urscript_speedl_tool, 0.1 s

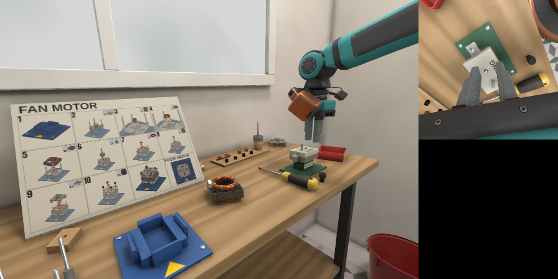R 333 151 614, 0 100 0, 27 0 -96, 24. Camera 262, -1 22 97, 100 5 0

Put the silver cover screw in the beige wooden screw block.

speedl(in_tool([0.075, -0.035, 0.007, -0.07, 0.04, -0.74]), a=5)
rq_move(200)
